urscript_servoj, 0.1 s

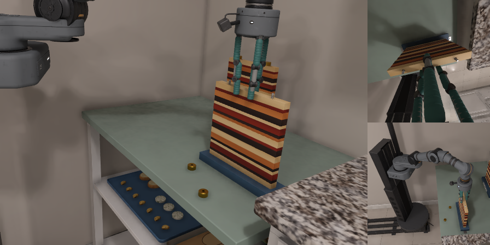R joints -4 27 56 44 -29 96 -103, 671 -177 246, -1 0 -100, 78 -63 0, 42. Torso joints 840. Base. Camera 312 -924 442, 24 91 -34, 97 -23 5
servoj([-0.0720, 0.4627, 0.9810, 0.7666, -0.5123, 1.6783, -1.7928])
rq_move(170)
set_torso([0.840])
set_base([0.000, 0.000, 0.0000])

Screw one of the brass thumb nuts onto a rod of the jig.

servoj([-0.0649, 0.4507, 0.9269, 0.7790, -0.5298, 1.7162, -1.8043])
set_base([0.000, 0.000, 0.0001])
